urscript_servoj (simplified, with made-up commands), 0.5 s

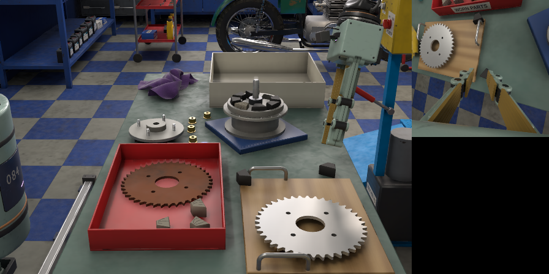R joints -7 53 80 -22 65 20, 870 -6 94, -21 -37 -90, -5 93 -37, 38. Torso joints 158. Camera 635 -1069 561, -4 91 -41, 100 4 -1
servoj([-0.1304, 0.9170, 1.3983, -0.3860, 1.1334, 0.3421])
rq_move(200)
set_torso([0.158])

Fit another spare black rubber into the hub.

servoj([0.0139, 0.7892, 1.6318, -0.0132, 0.7217, 0.5192])
